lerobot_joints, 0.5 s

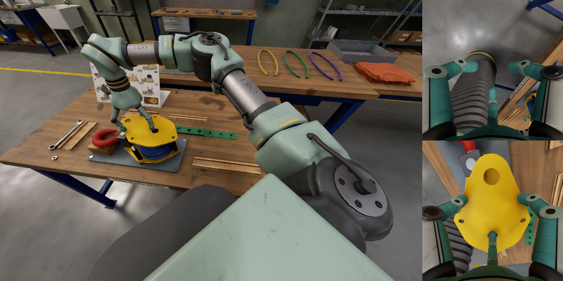R joints 101 15 -98 71 -112 107 -68, 583 -65 982, 0 1 -100, -2 -100 -1, 99, tips 0 -56 146, 50 28 147, -51 29 147. L joints 129 69 -114 107 -115 121 0, 415 410 1055, 0 -1 -100, 100 9 0, 57, tips 0 36 138, 32 -18 138, -32 -18 138. Torso joints 331. Base. Head -37 50. Camera 89 -45 1361, 51 -39 -77, -60 -80 0
{"right_j1.pos": 101.5, "right_j2.pos": 14.8, "right_j3.pos": -98.3, "right_j4.pos": 71.2, "right_j5.pos": -111.5, "right_j6.pos": 106.6, "right_j7.pos": -67.5, "right_grip.pos": 69, "right_thumb_x.pos": 0.0, "right_thumb_y.pos": -56.0, "right_thumb_z.pos": 146.2, "right_index_x.pos": 49.9, "right_index_y.pos": 27.6, "right_index_z.pos": 146.7, "right_middle_x.pos": -51.1, "right_middle_y.pos": 29.3, "right_middle_z.pos": 146.8, "left_j1.pos": 129.3, "left_j2.pos": 68.8, "left_j3.pos": -114.3, "left_j4.pos": 106.6, "left_j5.pos": -115.0, "left_j6.pos": 121.3, "left_j7.pos": -0.3, "left_grip.pos": 40, "left_thumb_x.pos": 0.0, "left_thumb_y.pos": 36.3, "left_thumb_z.pos": 137.9, "left_index_x.pos": 31.8, "left_index_y.pos": -18.0, "left_index_z.pos": 138.1, "left_middle_x.pos": -31.8, "left_middle_y.pos": -17.9, "left_middle_z.pos": 137.7, "t1.pos": 330.7, "forward.pos": 0.0, "left.pos": 0.0, "turn_left.pos": 0.0, "pan.pos": -37.0, "tilt.pos": 49.9}

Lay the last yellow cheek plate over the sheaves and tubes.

{"right_j1.pos": 101.3, "right_j2.pos": 9.2, "right_j3.pos": -100.0, "right_j4.pos": 65.3, "right_j5.pos": -109.8, "right_j6.pos": 106.1, "right_j7.pos": -82.0, "right_grip.pos": 59, "right_thumb_x.pos": 0.0, "right_thumb_y.pos": -8.8, "right_thumb_z.pos": 132.6, "right_index_x.pos": -8.8, "right_index_y.pos": -4.5, "right_index_z.pos": 119.0, "right_middle_x.pos": 8.2, "right_middle_y.pos": -4.4, "right_middle_z.pos": 118.6, "left_j1.pos": 129.4, "left_j2.pos": 68.8, "left_j3.pos": -114.3, "left_j4.pos": 106.7, "left_j5.pos": -115.1, "left_j6.pos": 121.4, "left_j7.pos": -0.2, "left_grip.pos": 40, "left_thumb_x.pos": 0.0, "left_thumb_y.pos": 36.3, "left_thumb_z.pos": 138.0, "left_index_x.pos": 31.8, "left_index_y.pos": -18.1, "left_index_z.pos": 138.2, "left_middle_x.pos": -32.4, "left_middle_y.pos": -17.8, "left_middle_z.pos": 137.9, "t1.pos": 330.9, "forward.pos": -0.1, "left.pos": 0.0, "turn_left.pos": 0.0, "pan.pos": -37.0, "tilt.pos": 49.9}
